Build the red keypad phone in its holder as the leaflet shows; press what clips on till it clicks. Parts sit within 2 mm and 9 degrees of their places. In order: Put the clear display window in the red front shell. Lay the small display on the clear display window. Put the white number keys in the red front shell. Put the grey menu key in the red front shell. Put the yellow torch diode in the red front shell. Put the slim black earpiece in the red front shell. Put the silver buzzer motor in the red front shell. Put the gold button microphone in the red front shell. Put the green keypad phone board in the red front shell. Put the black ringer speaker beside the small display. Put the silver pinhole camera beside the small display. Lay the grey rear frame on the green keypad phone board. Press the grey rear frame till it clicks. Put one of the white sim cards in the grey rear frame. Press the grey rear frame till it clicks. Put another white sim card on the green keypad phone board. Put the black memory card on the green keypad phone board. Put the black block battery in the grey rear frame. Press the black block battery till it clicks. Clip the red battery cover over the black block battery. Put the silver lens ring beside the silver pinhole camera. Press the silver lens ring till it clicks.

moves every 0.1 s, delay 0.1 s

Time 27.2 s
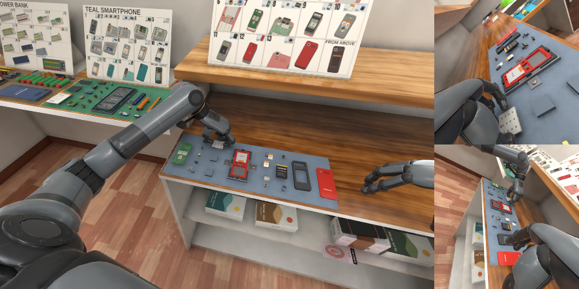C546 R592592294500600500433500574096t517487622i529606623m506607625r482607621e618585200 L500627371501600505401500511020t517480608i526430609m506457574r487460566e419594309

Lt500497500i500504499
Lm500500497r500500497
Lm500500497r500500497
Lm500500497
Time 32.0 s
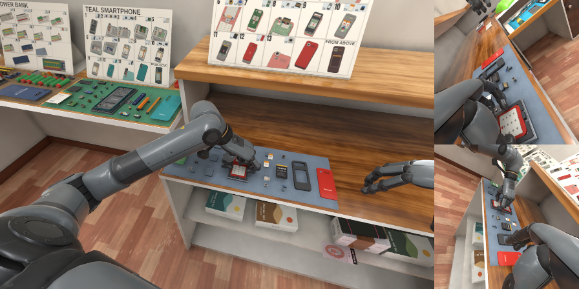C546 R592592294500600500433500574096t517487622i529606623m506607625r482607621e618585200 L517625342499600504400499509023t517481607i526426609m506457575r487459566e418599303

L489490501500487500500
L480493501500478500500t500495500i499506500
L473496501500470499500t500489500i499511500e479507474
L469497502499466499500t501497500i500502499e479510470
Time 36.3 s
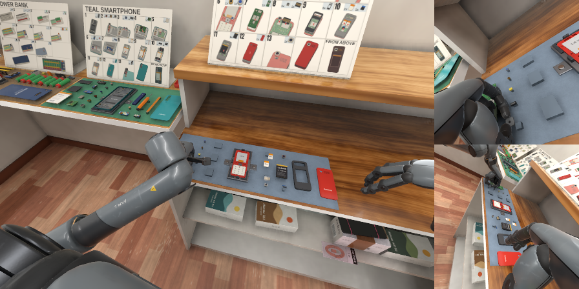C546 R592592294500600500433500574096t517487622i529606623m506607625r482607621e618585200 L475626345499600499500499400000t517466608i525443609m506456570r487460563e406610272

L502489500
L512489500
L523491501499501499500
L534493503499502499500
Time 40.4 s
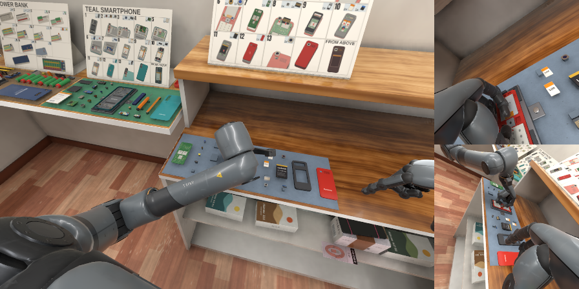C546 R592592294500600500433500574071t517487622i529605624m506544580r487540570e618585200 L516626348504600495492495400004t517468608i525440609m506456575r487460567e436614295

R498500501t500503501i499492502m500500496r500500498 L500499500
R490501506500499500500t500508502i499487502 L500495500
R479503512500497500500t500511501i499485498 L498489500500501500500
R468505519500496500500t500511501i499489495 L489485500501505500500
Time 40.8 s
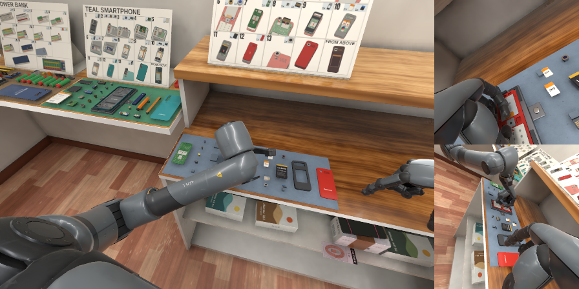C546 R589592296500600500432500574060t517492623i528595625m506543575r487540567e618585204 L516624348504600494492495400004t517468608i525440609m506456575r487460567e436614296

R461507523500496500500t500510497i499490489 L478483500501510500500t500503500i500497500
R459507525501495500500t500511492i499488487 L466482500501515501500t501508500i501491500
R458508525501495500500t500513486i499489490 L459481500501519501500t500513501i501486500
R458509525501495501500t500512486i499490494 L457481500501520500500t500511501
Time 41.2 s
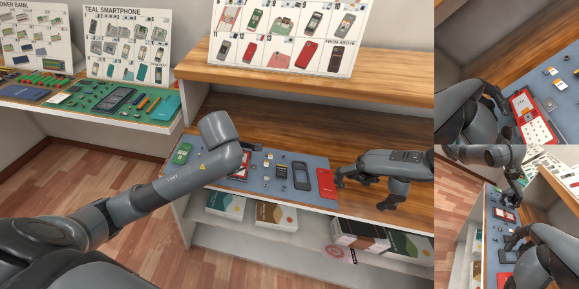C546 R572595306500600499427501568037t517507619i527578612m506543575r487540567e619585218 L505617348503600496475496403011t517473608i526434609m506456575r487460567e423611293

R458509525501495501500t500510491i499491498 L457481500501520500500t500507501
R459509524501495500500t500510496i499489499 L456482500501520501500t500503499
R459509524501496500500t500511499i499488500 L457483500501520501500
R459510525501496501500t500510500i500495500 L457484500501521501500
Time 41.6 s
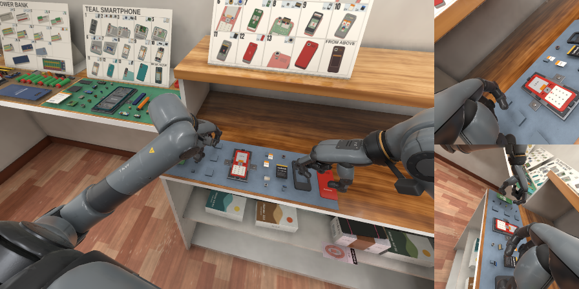C546 R555599317501600500422501563017t517521607i526566609m506544575r487540567e614588235 L486609348501600497447498415025t517482608i527426609m506456575r487460567e409607284

R459510525501495501500t500507500i500495500 L457486500501521501500
R459510525501495500500t500506500 L456487500501520500500
R458510526501495500500t500501500i500499500 L457488500501519500500
R458511525501495501500t500500498i499494497m500500499r500500498 L463491500501517501500
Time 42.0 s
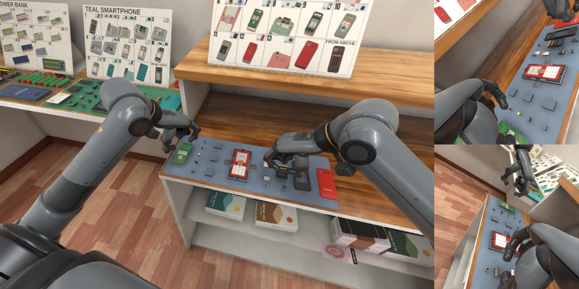C546 R537603327500600500418500557004t517531608i525559609m506544575r487540567e605589251 L468603348501600499424500435025t517482607i527425609m506456575r487460567e401605277

R458512525501495501500t500498500i500499500m500501500r500500499 L472495500500513501500
R459512525500495501500t500503500i500500501 L485500500500507501500
R459512525501495500500t501506499i500497499m500500499r500500499 L495504500
R459512525501495500500t500501500i500502500m500499500r500500501
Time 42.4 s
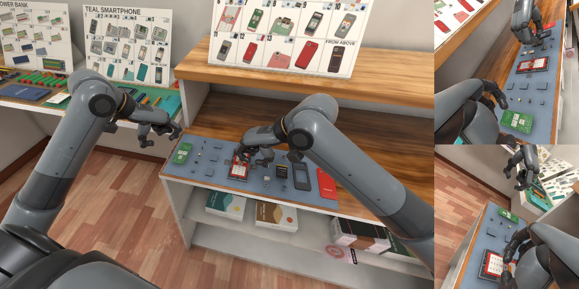C546 R519608338500600499414500550003t517531607i525558609m506544575r487540566e593588264 L458601348500600500414500448025t517482607i527425609m506456575r487460567e400604275

R459512525501495501500t500501500
R459512526501496501500m500500501
R459513526501496501500
R459513525501495501500
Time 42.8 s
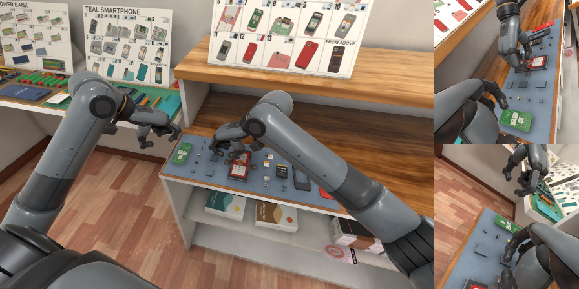C546 R501614349500600500410500544002t518533607i525559608m506543575r487540567e577586275 L458602348499600500414499448025t517482607i527425609m506456575r487460567e400604275

R460513524501495500500
R465511521501496500500
R473510516501497501500
R486508509
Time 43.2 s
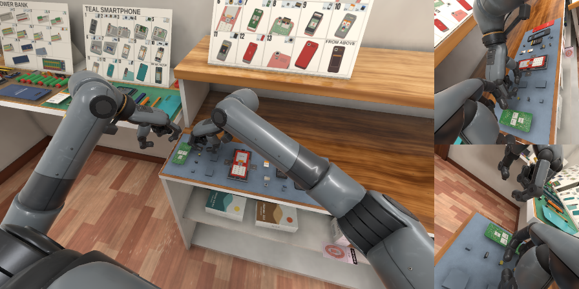C546 R485619358500600499407500537002t518533607i525560609m506544575r487540567e561581281 L458602348499600500414499448025t517482607i527425609m506456575r487460567e400604275

R496506503
L502500500
R501501500 L501500500
hold
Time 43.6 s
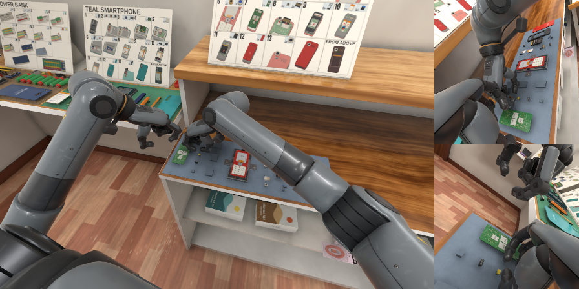C546 R482621360499600500407499537002t518533607i525560609m506544575r487540567e559581282 L458602348500600500414499448025t517482607i527425609m506456575r487460567e400604275

hold
hold
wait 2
R499506500
R499512500500500499500
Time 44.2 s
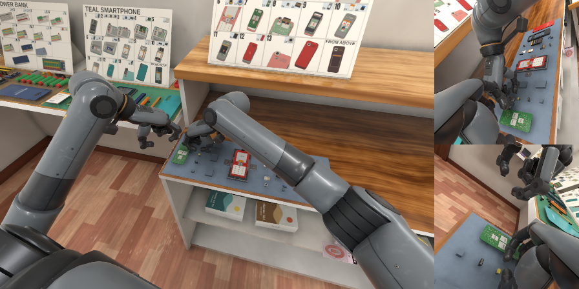C546 R483621360499600500407499537002t518533607i525560609m506544575r487540567e559581281 L458602348500600500414500448025t517482607i527425609m506456575r487460567e400604275

R500511499
R500506499
hold
R500501500
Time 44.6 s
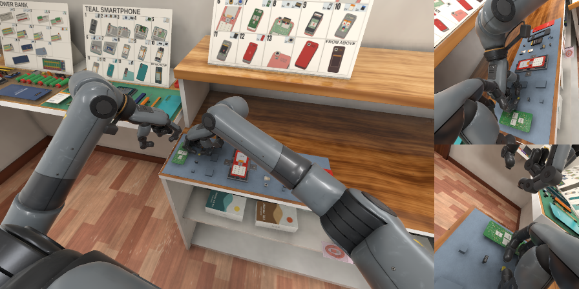C546 R482625360500600500407500537002t518533607i525560609m506544575r487540567e558582281 L458602348500600500414500448025t517482607i527425609m506456575r487460567e400604275

Rt500503500i500498500
Rt500505500i500496500
Ri500496500
Rt500504500i500495500
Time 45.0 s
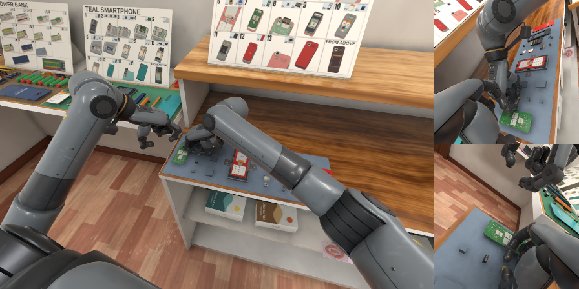C546 R482625360500600500407500537000t518536607i525557609m506544575r487540567e558582281 L458602348500600500414500448025t517482607i527425609m506456575r487460567e400604275

Ri500495500
Rt500498500i500499500
Rt500500499i500499498m500500498r500500498
Rm500500497r500500497
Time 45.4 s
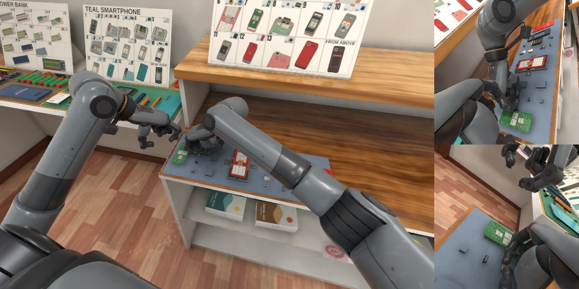C546 R482625360500600500407500537000t517537608i525554609m506544575r487540567e558582281 L458602348500600500414500448025t517482607i527425609m506456575r487460567e400604275

Rt500503499i500498499
Rm500500497r500500498
Rr500501498
Rm500500498
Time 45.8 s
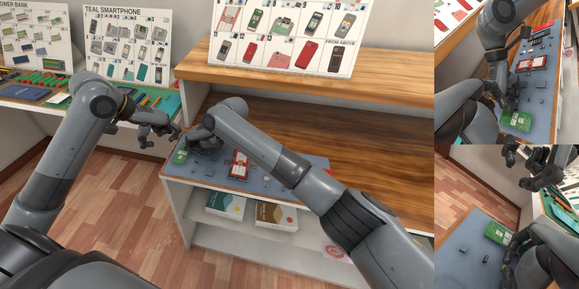C546 R482625360500600500407500537000t517537607i525554609m506544571r487540564e558582281 L458602348500600500414500448025t517482607i527425609m506456575r487460567e400604275

hold
R500499500
R500494500
R502489500
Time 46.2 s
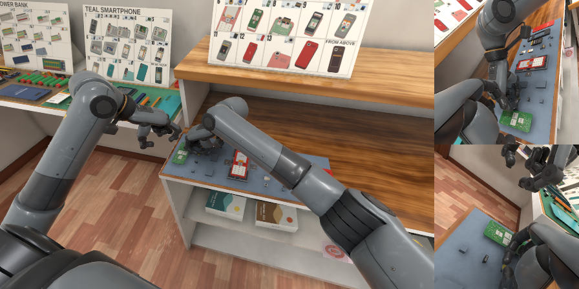C546 R482624360500600500407500537000t517537607i525555609m506544570r487541562e558582281 L458602348500600500414500448025t517482607i527425609m506456575r487460567e400604275

R512488500
R523490500
R534493501
R542495502499500501500
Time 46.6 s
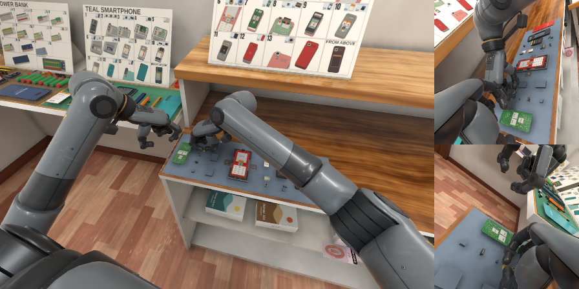C546 R491620360500600501407500537000t517537607i525555609m506544570r487541562e565582280 L458602348500600500414500448025t517482607i527425609m506456575r487460567e400604275

R545497502
R545500502
R544502502499499500500
R543504501
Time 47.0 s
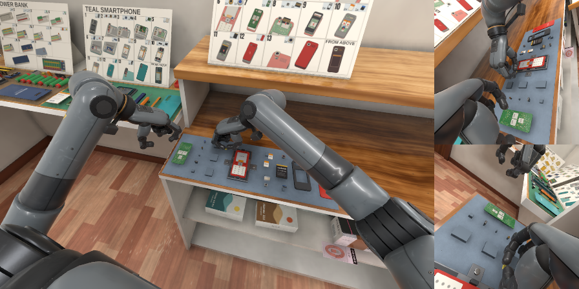C546 R511620361499600500407499537000t517537607i525555609m506544570r487541562e576583277 L458602348500600500414500448025t517482607i527425609m506456575r487460567e400604275

R537505501499500500500
R528506501
R516506501
R506505500
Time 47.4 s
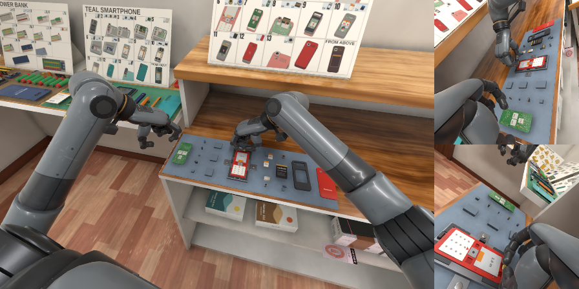C546 R523622362499600499407499537000t517537607i525555609m506544570r487541562e581584274 L458602348500600500414500448025t517482607i527425609m506456575r487460567e400604275

R500503500
hold
hold
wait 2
R500501500499501500500
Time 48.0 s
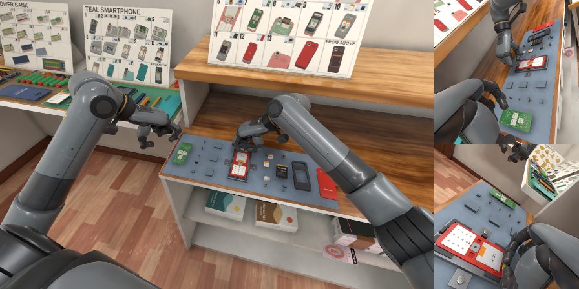C546 R523623362499600499407499537000t517537607i525555609m506544570r487541562e581584274 L458602348500600500414500448025t517482607i527425609m506456575r487460567e400604275

R500503500
R500504500499501501500
Rt501502499
R500501500t500501500i500499500
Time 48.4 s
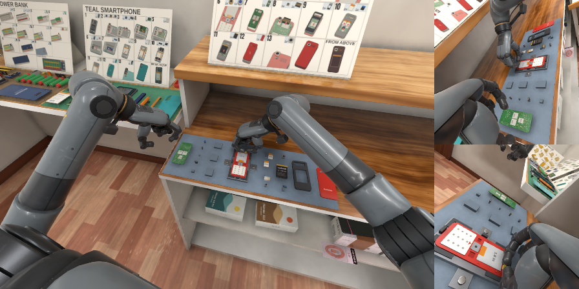C546 R523624362498600497407499538000t517537607i525555609m506544570r487541562e580585274 L458602348500600500414500448025t517482607i527425609m506456575r487460567e400604275

Rt500499500i500501500
Rt500498500i500502500
hold
Rt500499500i500502500m500500502r500500502
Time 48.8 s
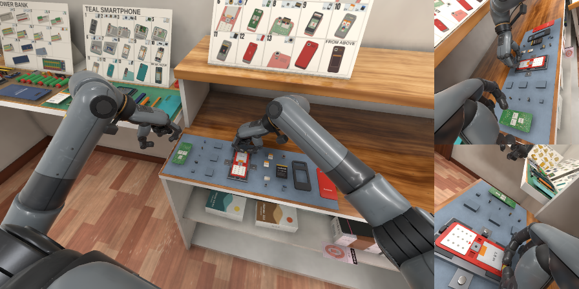C546 R523625362498600498407499538000t517536608i525556609m506544570r487541562e580585274 L458602348500600500414500448025t517482607i527425609m506456575r487460567e400604275

Rm500500503r500499503
Rm500500504r500499503
Rr500499502
hold
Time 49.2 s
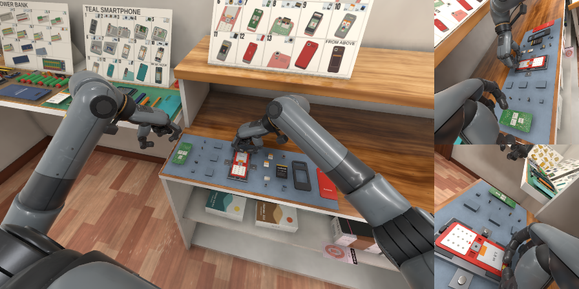C546 R523625362498600497407499538000t517535608i525557609m506544574r487540566e580585274 L458602348500600500414500448025t517482607i527425609m506456575r487460567e400604275

Rm500500501r500500501
hold
hold
hold
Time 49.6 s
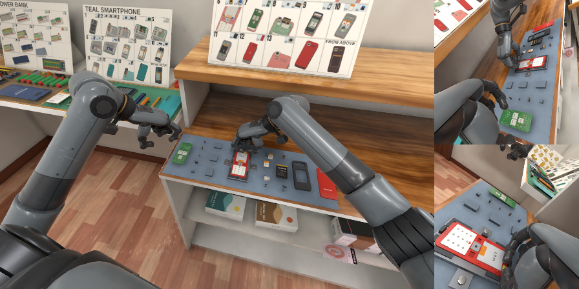C546 R523625362498600498407499538000t517535608i525557609m506544575r487540566e580585274 L458602348500600500414500448025t517482607i527425609m506456575r487460567e400604275

hold
hold
hold
hold
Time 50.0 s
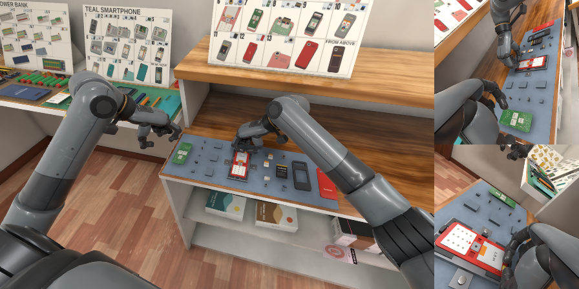C546 R523625362498600498407499538000t517535608i525557609m506544575r487540566e580585274 L458602348500600500414500448025t517482607i527425609m506456575r487460567e400604275

hold
hold
R500494500 L508504501500507500500t500495500i499505500
R501489499 L518509502500514500500t500490500i499510500
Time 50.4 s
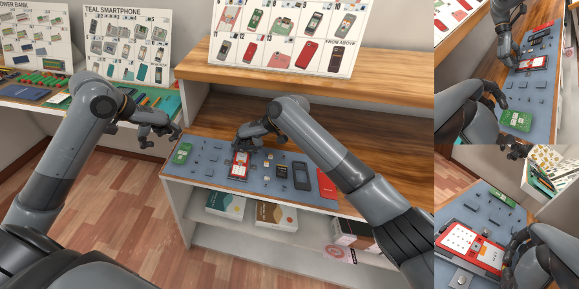C546 R523624362498600497407499538000t517535608i525557609m506544575r487540566e580585274 L459603348500600500412500452024t517481607i526426609m506456575r487460567e400604276

R509485492500503500500 L527516504499520500500t500489500i499512500
R519484484500507500500t500497500i500503500 L533523505500525500500t500492500i499505500
R529482476500511500500t500492500i501508500e536505475 L536528504500527500500t500495500i499505500
R534480471500513499500t500487501i501513500e539505469 L535530504500526500500t500505500i500502499
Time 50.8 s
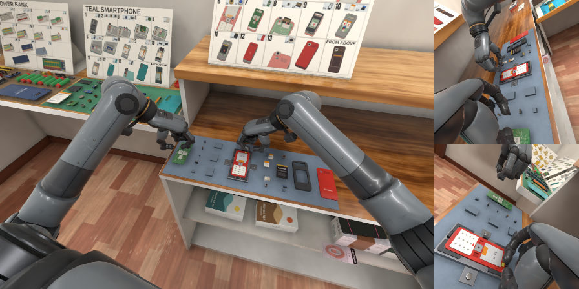C546 R530617355498600498412499547002t517533608i525560609m506544575r487540566e590586268 L472612350499600499401499485007t517470608i525436609m506456575r487460567e404603284

R535480469500513499500t500486501i501515500 L530529503500522499500t501499498i499509496m500500498r500500498
R535482469500513500500t500490501 L522525502500517499500t500501500i500501500m500500501r500501500
R535483469500513500500t500494500 L511516501501510499500t500497500m500500501r500500501
R535483468500513500500t500497499 L503509500501503500500t500500501i500498502m500500501r500500501
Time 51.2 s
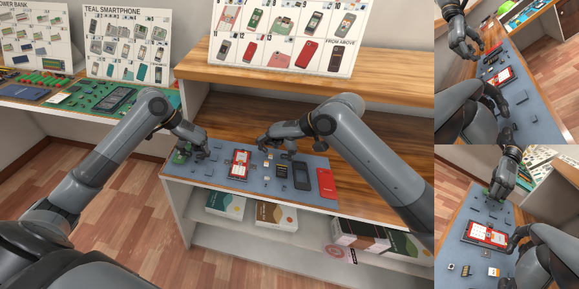C546 R546608342498600500423499563023t517519609i527575609m506544575r487540566e605588252 L482622351500600499401500511006t517471607i525440608m506456575r487460566e409604290

R535484468499514499500 Lt501494497i500506497m500500498r500499498
R536485469499514499500 Lt500499500i500499500m500501500r500500499
R536487470500513500500 Lt499499501m500500501r500500501
R535489470500513500500 Lt499501502m500500501r500500501
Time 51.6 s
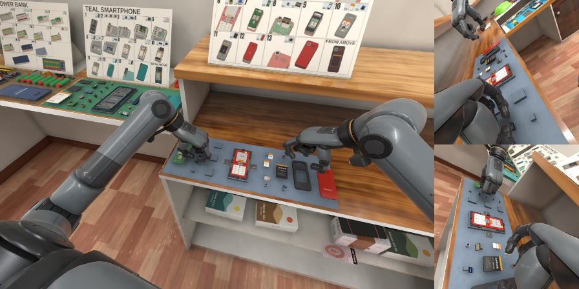C546 R561602329499600501437499578025t517518607i527575609m506544575r487540566e614587235 L482623351500600499401500511003t518468607i525440608m506457575r487460566e410604290

R530491474499511500500 Lr500500501
R523494480499508499500
R513499490499505499500 L500500501
R505504497
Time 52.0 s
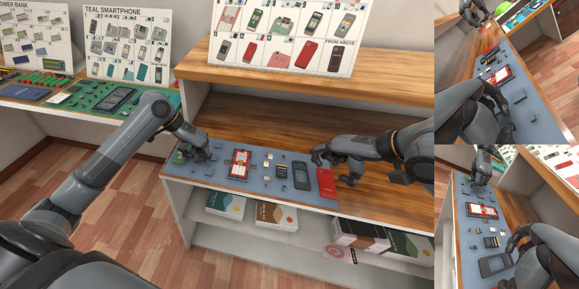C546 R571599320500600501448499585025t517518607i527575609m506544575r487540566e618585224 L482623351500600499401500511005t517469608i525439608m506456575r487460567e409604290

R501503500500500500500
hold
R500500500
hold
L500501500
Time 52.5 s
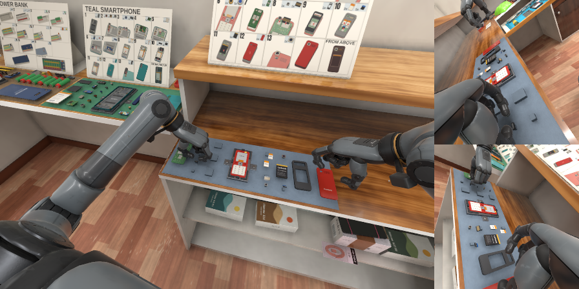C546 R571600320500600501448499585025t517518607i527575609m506544575r487540566e618586223 L482623351500600499401500511005t517469608i525439608m506456575r487460567e410604290

L500504500
L500508499
L500508499
L500506500
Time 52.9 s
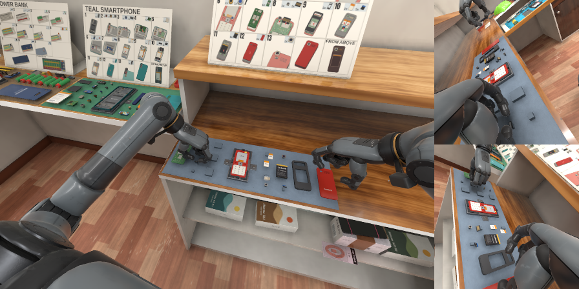C546 R571600320500600501448499585025t517518607i527575609m506544575r487540566e618586223 L482626351500600499401500511005t517469608i525439608m506456575r487460567e409605289

hold
hold
Lt500496500i500502501
Lt500494500i499504501
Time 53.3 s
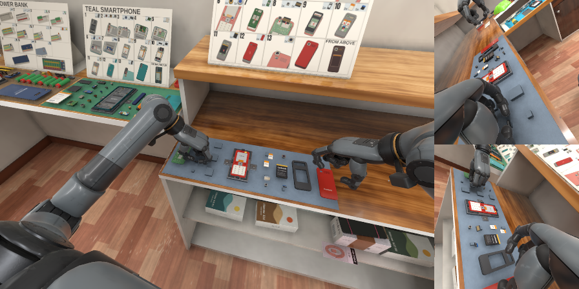C546 R571600320500600501448499585025t517518607i527575609m506544575r487540566e618586223 L482627351500600499401500511004t517468608i525439609m506456575r487460567e410605289

Li499505500
Lt500496500i499506500
Lt500497500i499506500
Lt501500498i500502498m500500499r500500499
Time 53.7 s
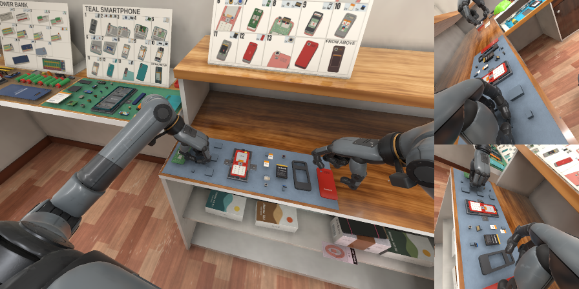C546 R571600320500600501448499585025t517518607i527575609m506544575r487540566e618586223 L482627351500600499401500511000t517464609i525444611m506456575r487460567e409605289

Lm500500497r500500497
hold
Lt501497499i500502499m500500497r500500497
hold
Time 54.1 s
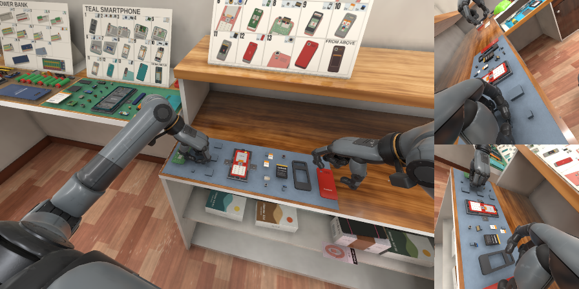C546 R571600320500600501448499585025t517518607i527575609m506544575r487540566e618586223 L482627351500600499401500511000t517465607i525444609m506456572r487460564e410605289

hold
L500494500
L502489500
L511488503
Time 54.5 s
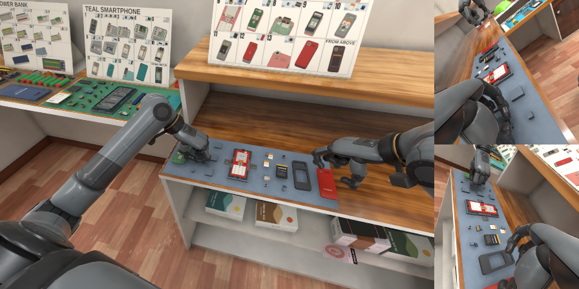C546 R571600320500600501448499585025t517518607i527575609m506544575r487540566e618586223 L482624351500600499401500510000t517465608i525443609m506456571r487460563e410604290

L522490506500501500500
L532493509499502500500
L540495510499502501500
L543497511e532499524
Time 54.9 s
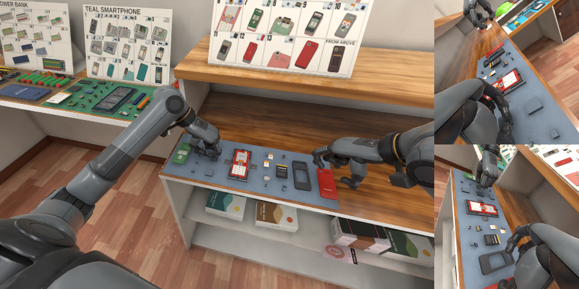C546 R571600320500600501448499585025t517518607i527575609m506544575r487540566e618586223 L495621354499600498401499513000t517465608i525443609m506456571r487460563e418603299

L544499511500501500500
L543501511500502500500
L541503511
L535505510501501500500
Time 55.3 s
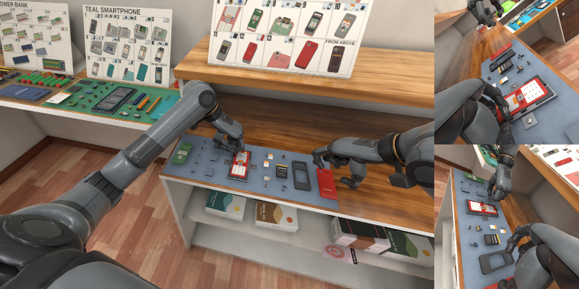C546 R571601320500600501448499585025t517518607i527575609m506544575r487540566e618586223 L513622359498600497401498515000t517465608i525443609m506456571r487460563e432602308

L527506507500501500500
L515506504
L505505501t500498499m500500499r500499499
L500503500501500500500
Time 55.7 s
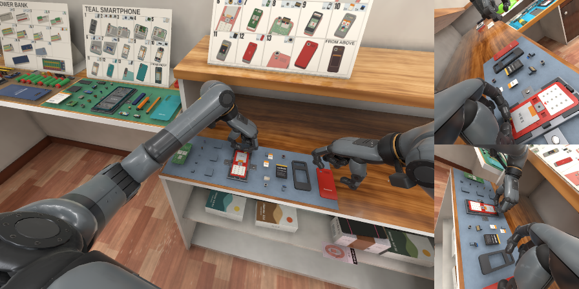C546 R571601320500600501448499585025t517518607i527575609m506544575r487540566e618586223 L521624361497600497401498516000t517465608i525443609m506456571r487459563e438601311

hold
hold
hold
hold
L499502500499498500500
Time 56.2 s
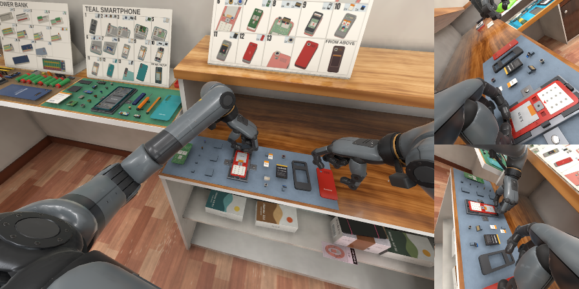C546 R571601320500600501448499585025t517518607i527575609m506544575r487540566e618586223 L521625361497600498401497516000t517465608i525443609m506456570r487459562e438601311

L500504500499497500500
L500504500499498500500
L500502500t500499499i500502499
Lt500499500i500501500
